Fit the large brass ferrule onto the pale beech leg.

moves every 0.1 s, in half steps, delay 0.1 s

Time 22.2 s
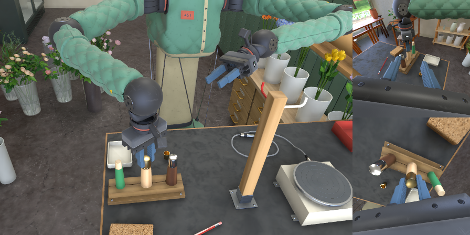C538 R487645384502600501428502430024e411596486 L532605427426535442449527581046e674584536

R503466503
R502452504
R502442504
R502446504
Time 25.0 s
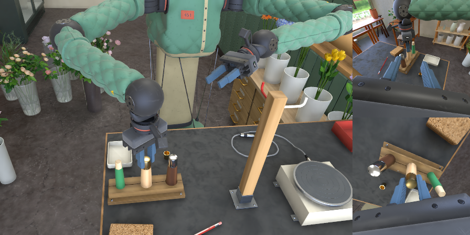C538 R487646383501600500428501430024e411598486 L533605427426535442449527581046e674584536

hold
hold
R500518503
hold
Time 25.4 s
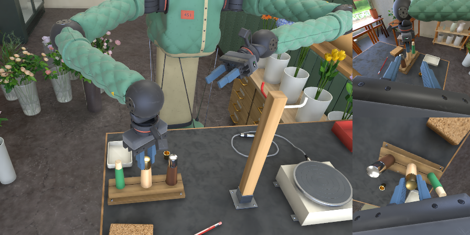C538 R487647383501600500428501430025e412598486 L532605427426535442449527581046e674584536

hold
R502508504e515500495
R502498504e515496495
R502492504e519504493
R502488504e522508490
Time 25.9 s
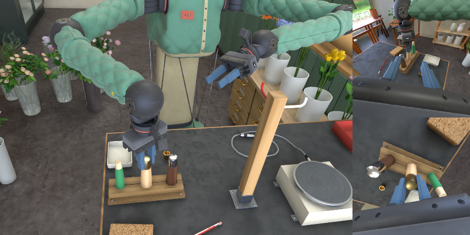C538 R487647383501600500428501430025e411597486 L532605427426535442449527581046e674584536

Re522504490
hold
hold
hold
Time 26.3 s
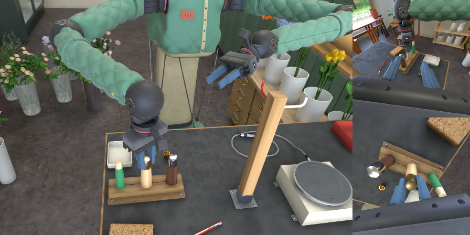C538 R487647383501600501428501430025e411597486 L533605427426535442449527581046e674584536

R502492504498500499525
R502496504
hold
R500498503
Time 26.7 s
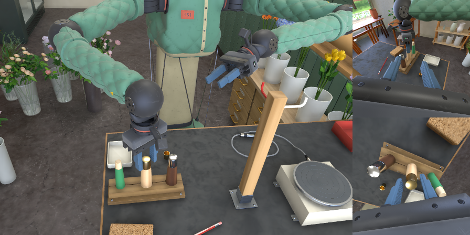C538 R487646384501600500428501430049e410597486 L532605427426535442449527581046e674584536

R502484501
R502466501
R503448503
R502434504e526476488 Le491506492
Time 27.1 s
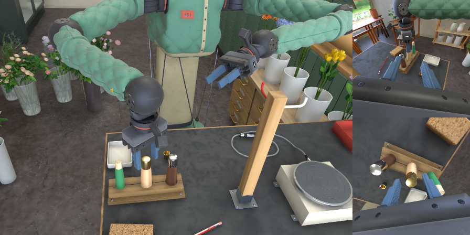C538 R487643383501600500428501430050e411596486 L532605427426535442449527581046e674584536

R502422504e530470486
R502418504e529470488
R502424504
R502432501
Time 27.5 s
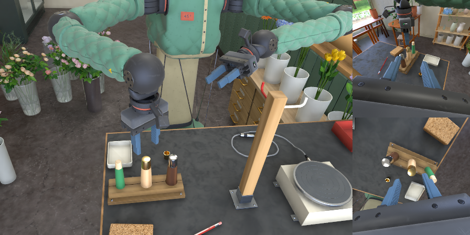C538 R487628384501600500428501430050e412589486 L533605427426535442449527581046e674584536

R500454503
R502466501
R500480503
R502490504
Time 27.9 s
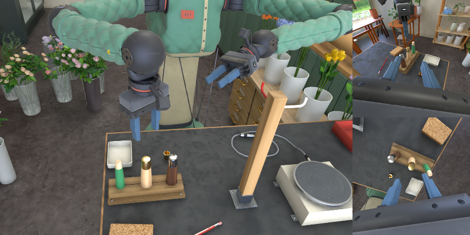C538 R487617383501600500428501430050e413585486 L533605427426535442449527581046e674583536

hold
hold
hold
hold
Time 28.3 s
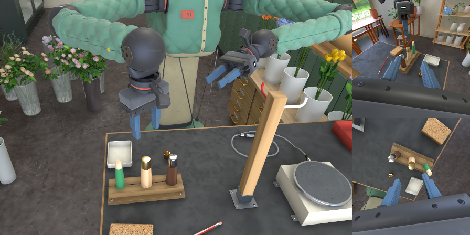C538 R487617384501600500428501430050e413584486 L532605427426535442449527581046e674583536

hold
hold
hold
hold
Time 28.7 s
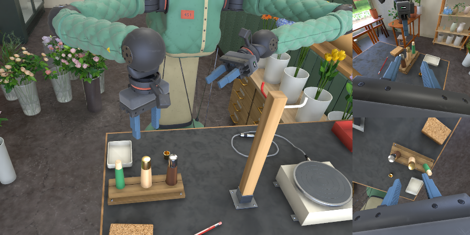C538 R487617384501600500428501430050e413584486 L533605427426535442449527581046e674583536

done
